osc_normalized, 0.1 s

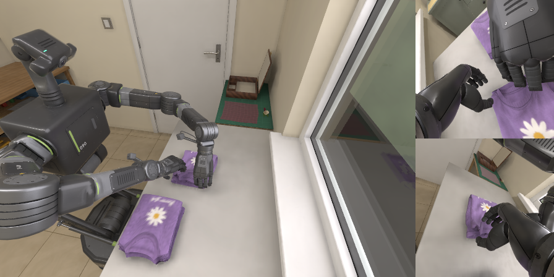R 435 -1 86, 0 20 -98, 44 88 18, 42, tips 15 18 124, 21 75 125, 4 76 125, -13 75 122, -27 78 109. L 564 -9 87, 0 24 -97, 0 97 24, 42, tips 15 -18 124, 21 -75 125, 4 -75 125, -13 -75 122, -28 -78 109. Base. Camera 670 -495 749, -12 74 -66, 99 16 1

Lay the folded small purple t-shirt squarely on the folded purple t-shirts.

[-0.003, 0.016, -0.015, -0.010, -0.009, -0.057, 0.11, 0.000, 0.000, 0.000, 0.000, 0.000, 0.000, 0.000, 0.000, 0.000, 0.000, 0.000, 0.000, 0.000, 0.000, 0.000, 0.004, 0.012, -0.014, -0.018, -0.002, 0.000, 0.12, 0.000, 0.000, 0.000, 0.000, 0.000, 0.000, 0.000, 0.000, 0.000, 0.000, 0.000, 0.000, 0.000, 0.000, 0.000, 0.000, 0.000, 0.000]
